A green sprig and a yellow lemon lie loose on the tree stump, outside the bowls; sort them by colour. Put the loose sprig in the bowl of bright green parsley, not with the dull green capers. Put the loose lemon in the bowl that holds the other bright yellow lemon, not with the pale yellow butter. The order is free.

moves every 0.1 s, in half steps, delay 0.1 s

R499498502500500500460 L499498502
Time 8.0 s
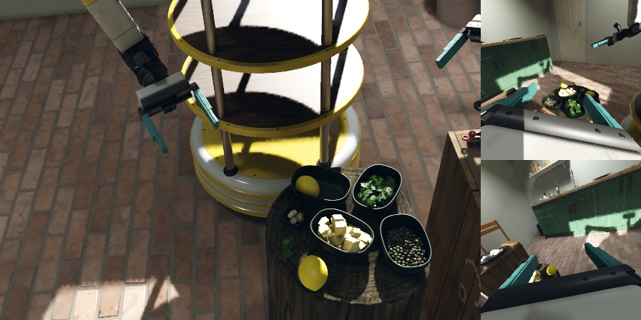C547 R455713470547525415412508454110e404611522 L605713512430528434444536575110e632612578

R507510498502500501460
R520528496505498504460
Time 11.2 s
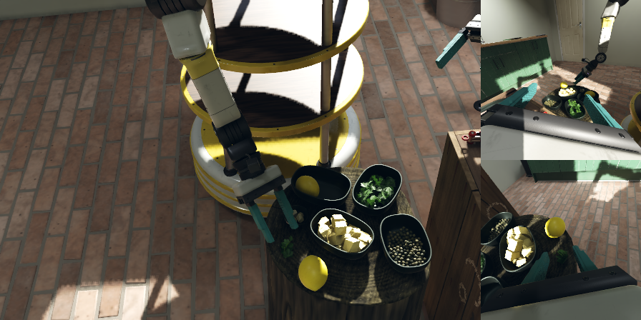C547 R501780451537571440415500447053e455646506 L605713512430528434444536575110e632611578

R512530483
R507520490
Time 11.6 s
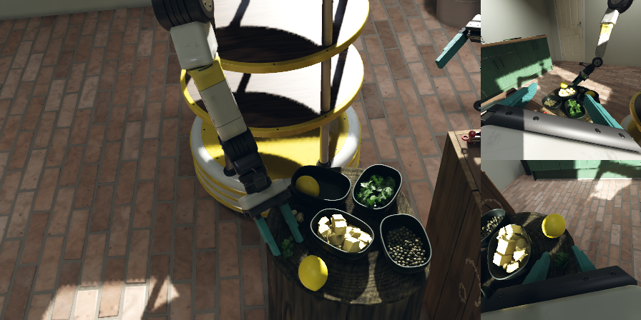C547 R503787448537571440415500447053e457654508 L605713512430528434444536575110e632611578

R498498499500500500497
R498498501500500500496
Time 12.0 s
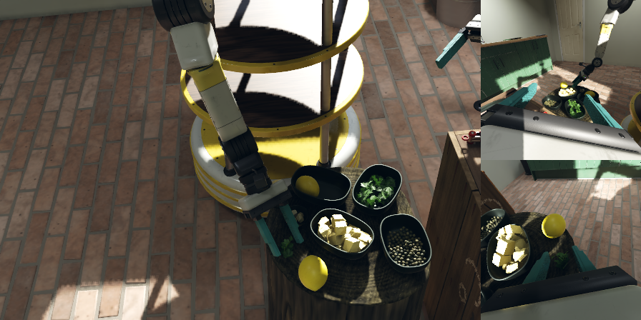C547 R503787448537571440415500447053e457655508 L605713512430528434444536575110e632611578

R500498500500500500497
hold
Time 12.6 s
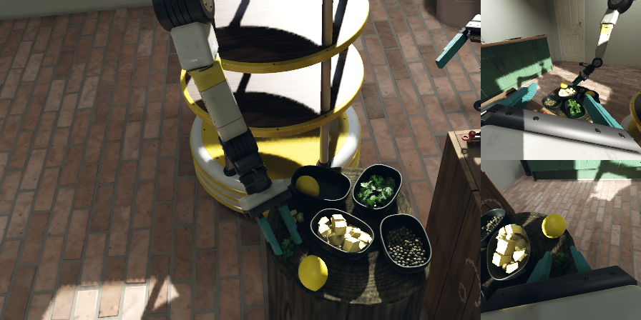C547 R503787448537571440415500447041e458655508 L605713512430528434444536575110e632611578

R500498500500500500497
hold
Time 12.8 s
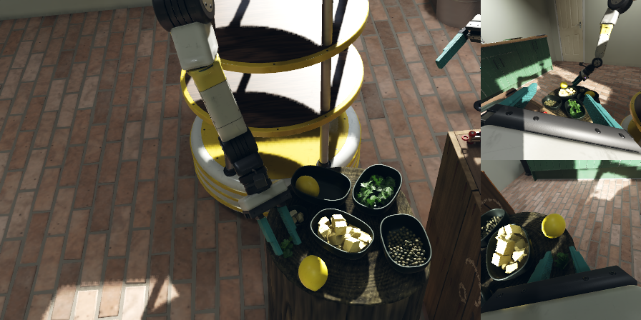C547 R503787448537571440415500447038e458655508 L605713512430528434444536575110e632611578

R499498502500500500497
hold
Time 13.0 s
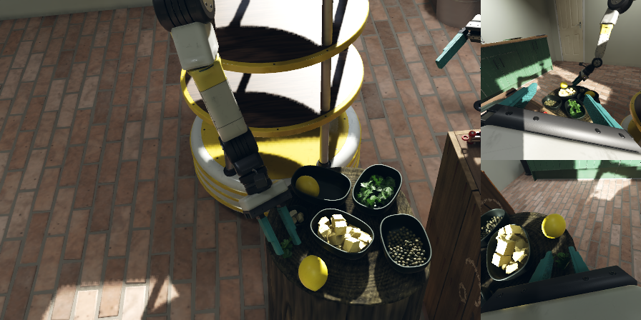C547 R503787448537571440415500447036e458655508 L605713512430528434444536575110e632611578

hold
hold
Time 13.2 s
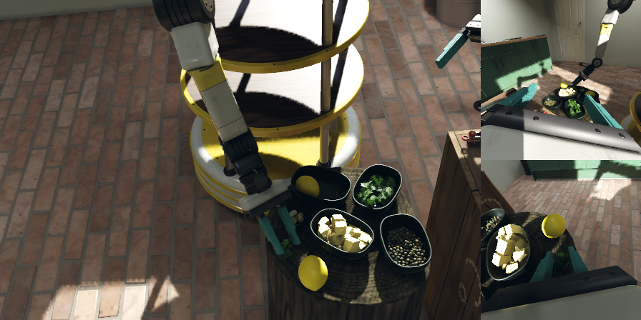C547 R503787448537571440415500447036e458655508 L605713512430528434444536575110e632611578

hold
hold
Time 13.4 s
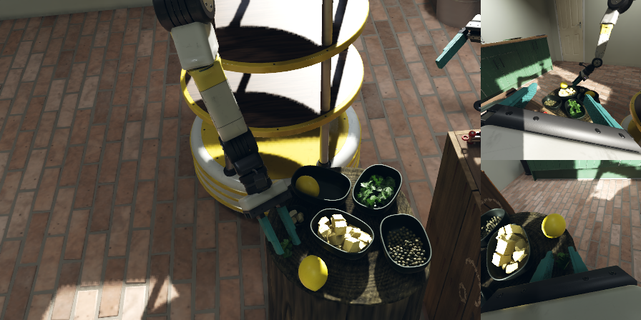C547 R503787448537571440415500447036e458655508 L605713512430528434444536575110e632611578

hold
R500498500
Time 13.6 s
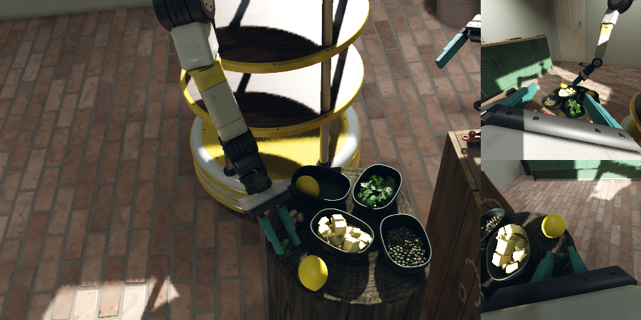C547 R503787448537571440415500447036e458655508 L605713512430528434444536575110e632611578

hold
hold
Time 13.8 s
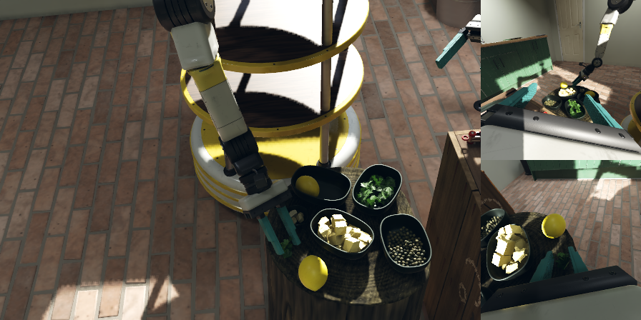C547 R503787448537571440415500447036e458655508 L605713512430528434444536575110e632611578

hold
R499480502
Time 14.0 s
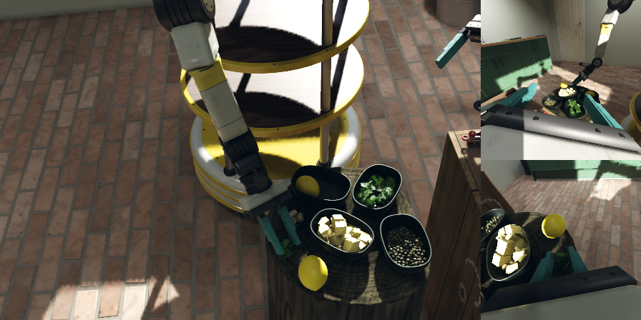C547 R503787448537571440415500447036e458655508 L605713512430528434444536575110e632611578

R501456502
R504430501500494500500
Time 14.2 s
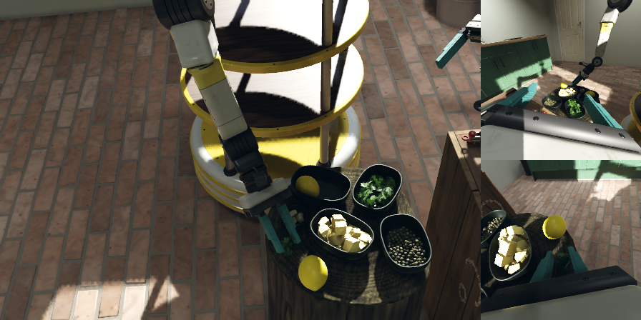C547 R503784448537571440415499447036e458653508 L605713512430528434444536575110e632611578

R508414507502488501500
R530412517502484501500e496416486
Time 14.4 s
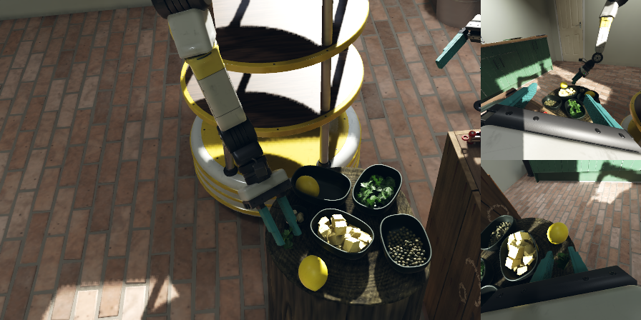C547 R504775448539571441417499445036e457646506 L605713512430528434444536575110e632611578

R558424528502482501500e515426492
R582450539502480501500e541452496
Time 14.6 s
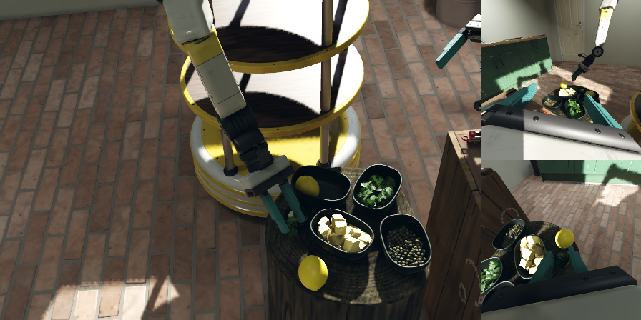C547 R508766450542572444420499439036e457636504 L605713512430528434444536575110e632611578

R596476548501478502500e556476500
R602490549501478502500
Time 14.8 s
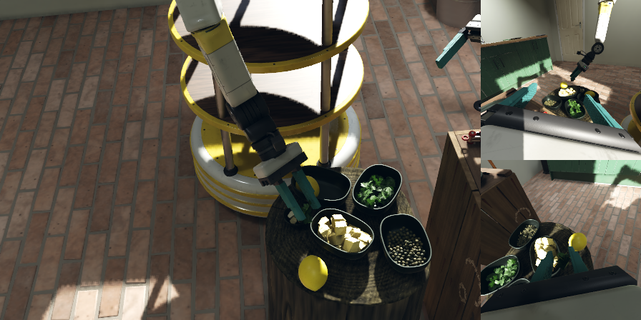C547 R518762455546572448425499433036e461629504 L605713512430528434444536575110e632612578

R600492549504478501500
R600494551504478501500
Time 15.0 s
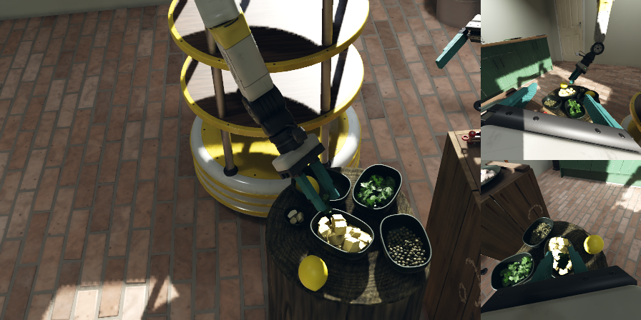C547 R530761460549573453431499427036e469628504 L605713512430528434444536575110e632611578

R600496549502478501500
R600500551501478502500
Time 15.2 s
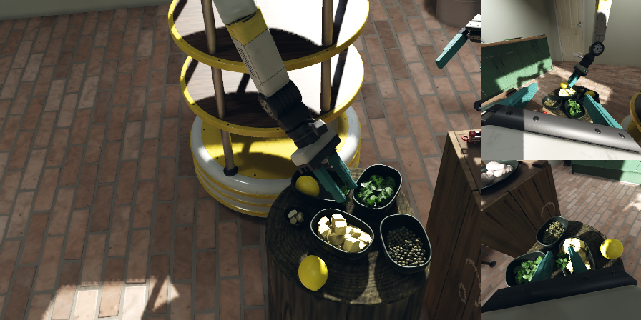C547 R541761466553574458438500422036e476627505 L605713512430528434444536575110e632611578

R596508548501480502500e559516513
R580536541502482501500
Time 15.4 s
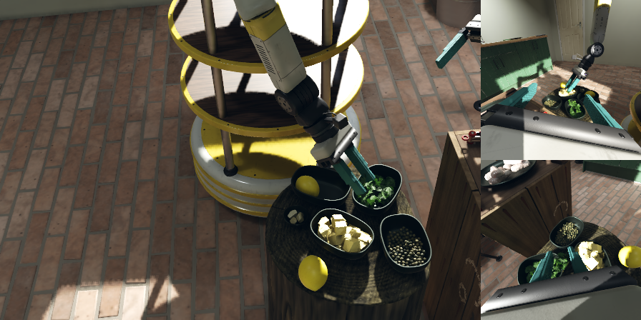C547 R552761471555575463445499417036e483627506 L605713512430528434444536575110e632611578

R558560530502484501500
R534562521500490500500
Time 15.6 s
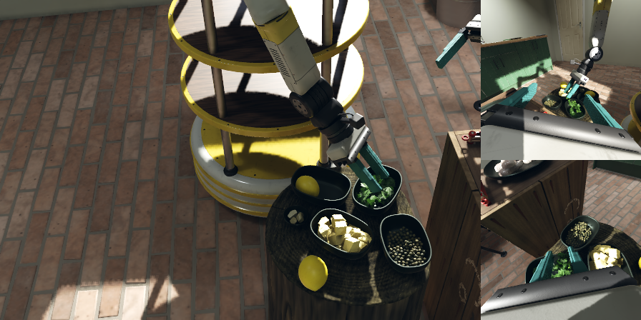C547 R561767475557575467450500413036e488632508 L605713512430528434444536575110e632611578

R512550510
R501538502
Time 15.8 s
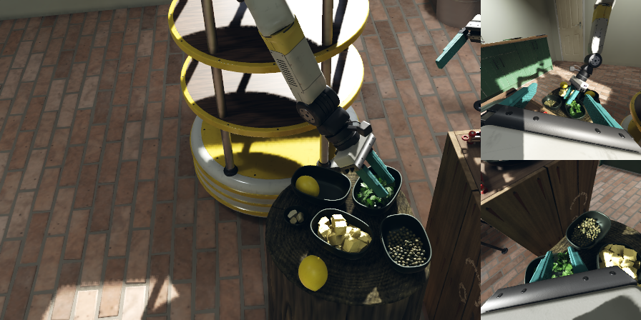C547 R564773477558575469453500412036e490640509 L605713512430528434444536575110e632611578

R498528499500500500509
R498514501
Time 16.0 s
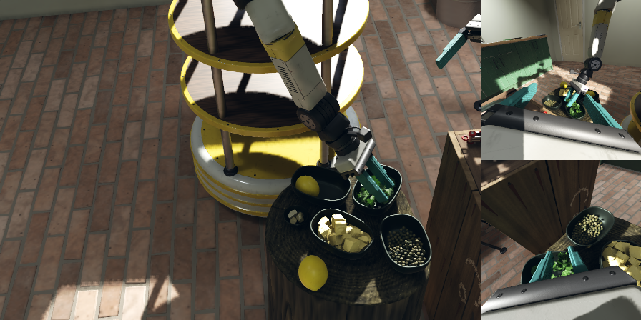C547 R564777477558575469453500412036e491645510 L605713512430528434444536575110e632611578

hold
hold
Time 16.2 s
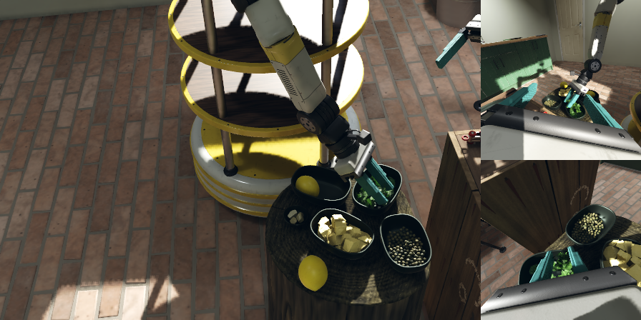C547 R564779477558575469453500412041e490647511 L605713512430528434444536575110e632611578

hold
hold
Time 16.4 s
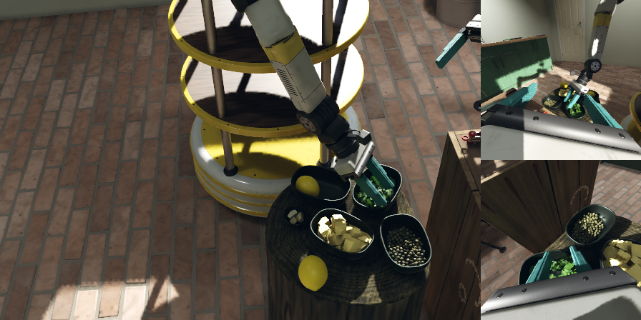C547 R564779477558575469453500412045e490647511 L605713512430528434444536575110e632611578

hold
R495482503
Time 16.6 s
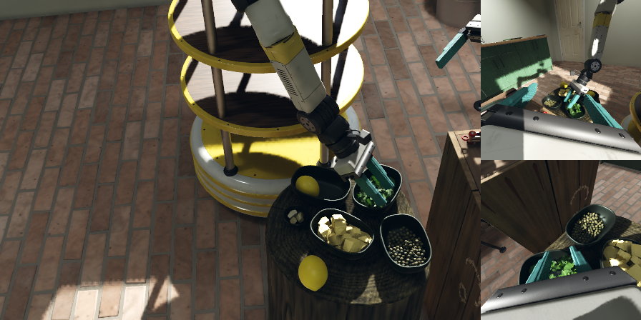C547 R564779477558575469453500412045e491647511 L605713512430528434444536575110e632611578

R490462505
R482438505500506500500
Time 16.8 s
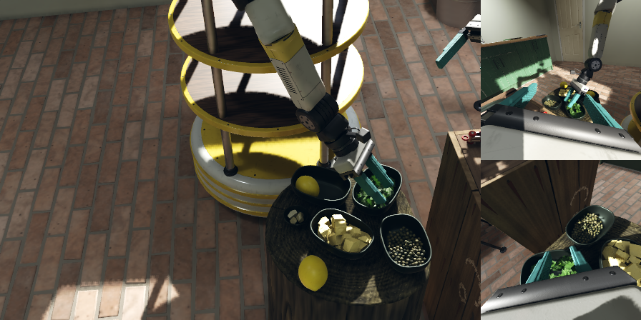C547 R563776477558575469453500412045e490645510 L605713512430528434444536575110e632611578

R470426502502512501540
R449432483501520502540e506418495
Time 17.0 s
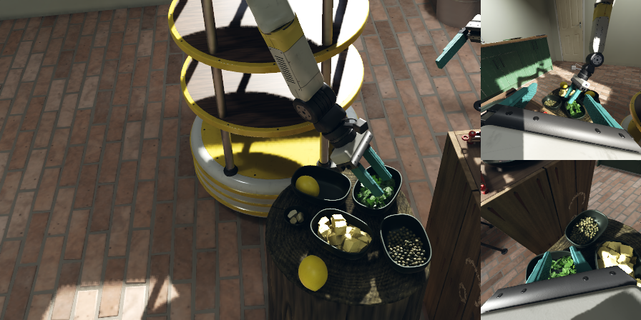C547 R561769478557575467450500413045e491638509 L605713512430528434444536575110e632611578

R430448462501528502540e510434501
R422478445502530501540e510464503
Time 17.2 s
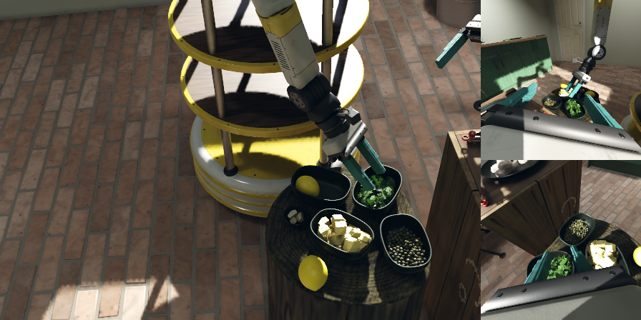C547 R554762475553576463443500418059e492628508 L605713512430528434444536575110e632611578

R419504436504532501524e511494503
R418518432503534503500e515510505
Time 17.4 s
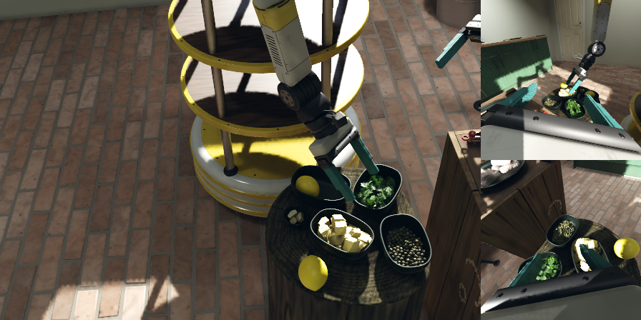C547 R545761468548577458433501426094e492624509 L605713512430528434444536575110e632611578

R418520432501534502500e519518506
R418520433501534502500e522522509
